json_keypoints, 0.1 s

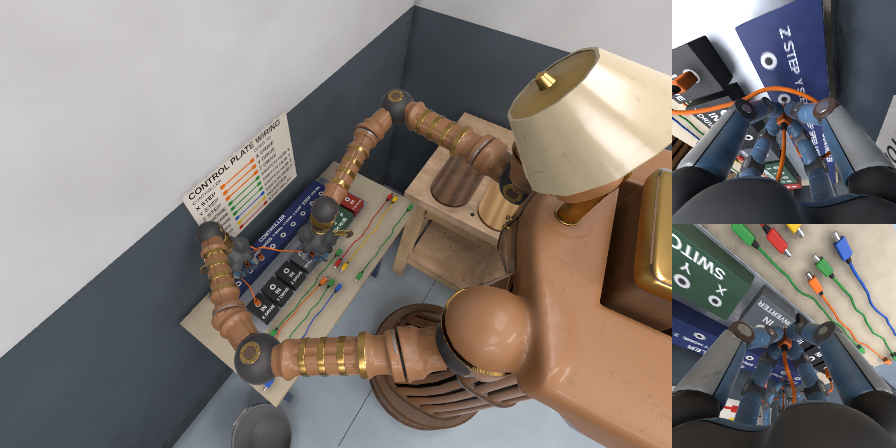R 602 74 130, 17 12 -98, 13 98 15, 9, tips 0 -15 178, 16 0 178, 1 14 178, -13 1 179. L 796 221 95, -7 -16 -98, 92 36 -13, 9, tips 0 14 178, 14 0 178, 0 -14 179, -15 0 177. Base. Camera 230 510 1221, 28 -46 -84, -86 -50 -1
{"right": {"points": [581.3, 58.9, 246.9, 599.9, 59.3, 127.4, 603.6, 88.1, 131.7], "thumb": [0.0, -14.7, 178.1], "index": [16.1, 0.4, 178.1], "middle": [0.7, 14.3, 177.8], "ring": [-12.7, 0.5, 178.5]}, "left": {"points": [805.2, 240.0, 213.2, 809.7, 226.0, 93.2, 783.0, 215.5, 96.9], "thumb": [0.0, 14.2, 178.1], "index": [13.7, -0.5, 177.9], "middle": [0.0, -14.3, 178.6], "ring": [-15.1, -0.3, 177.3]}, "base": [0.0, 0.0, 0.000]}

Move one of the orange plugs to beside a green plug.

{"right": {"points": [580.8, 58.5, 245.9, 600.1, 63.6, 127.2, 602.6, 83.2, 130.1], "thumb": [0.0, 7.4, 163.9], "index": [-16.0, -0.5, 156.1], "middle": [0.5, -15.7, 155.8], "ring": [20.2, 0.4, 155.3]}, "left": {"points": [804.9, 240.1, 212.0, 805.6, 224.5, 92.6, 787.1, 217.3, 95.1], "thumb": [0.0, -16.0, 155.5], "index": [-28.3, -0.4, 142.9], "middle": [-0.2, 29.4, 142.5], "ring": [24.9, -0.4, 144.3]}, "base": [0.2, -0.1, 0.000]}
